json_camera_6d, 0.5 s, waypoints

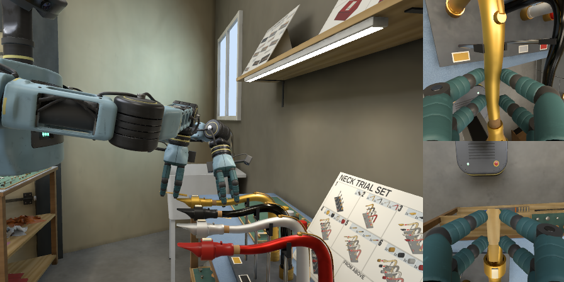R -118 141 896, -19 98 5, -11 -7 99, 12, tips 18 -14 130, 19 14 131, -19 14 130, -19 -13 130. L 53 170 922, 16 90 -40, 3 -41 -91, 13, tips 18 13 131, 19 -16 131, -19 -15 131, -19 13 131. Base. Camera 427, 1 -100 -7
{"right": {"position": [-0.118, 0.141, 0.896], "rotation": [-0.976, -0.181, -0.124, -0.113, -0.070, 0.991], "gripper": 0.012, "thumb": [0.018, -0.014, 0.130], "index": [0.019, 0.014, 0.131], "middle": [-0.019, 0.014, 0.130], "ring": [-0.019, -0.013, 0.130]}, "left": {"position": [0.053, 0.170, 0.922], "rotation": [0.987, -0.134, 0.094, 0.032, -0.409, -0.912], "gripper": 0.013, "thumb": [0.018, 0.013, 0.131], "index": [0.019, -0.016, 0.131], "middle": [-0.019, -0.015, 0.131], "ring": [-0.019, 0.013, 0.131]}, "base": [0.000, 0.000, 0.000]}

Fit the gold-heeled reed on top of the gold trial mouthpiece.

{"right": {"position": [-0.106, 0.151, 0.901], "rotation": [-0.982, -0.145, -0.120, -0.112, -0.064, 0.992], "gripper": 0.001, "thumb": [0.018, -0.010, 0.129], "index": [0.019, 0.008, 0.128], "middle": [-0.019, 0.009, 0.128], "ring": [-0.019, -0.008, 0.128]}, "left": {"position": [0.054, 0.170, 0.922], "rotation": [0.986, -0.130, 0.105, 0.042, -0.415, -0.909], "gripper": 0.000, "thumb": [0.018, -0.003, 0.124], "index": [0.019, 0.009, 0.120], "middle": [-0.019, 0.008, 0.120], "ring": [-0.019, -0.008, 0.121]}, "base": [0.000, 0.000, 0.000]}
